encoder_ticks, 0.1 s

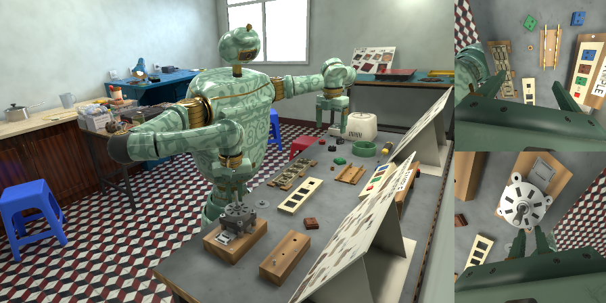R joints 100 76 -85 131 -125 111 55, 394 -316 108, 0 1 -100, -60 -80 -1, 20. L joints 108 44 -76 120 150 -131 28, 430 172 205, 0 1 -100, 99 -13 0, 96. Torso joints 232. Base. Camera 954 -807 581, -70 60 -39, 67 73 -8
3182,2911,1080,3535,623,3313,2679,20,3277,2546,1188,3409,3755,557,2368,96,232,0,0,2048

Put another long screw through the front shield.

3234,2904,1108,3529,643,3389,2644,20,3277,2546,1188,3409,3755,557,2367,96,232,0,0,2048
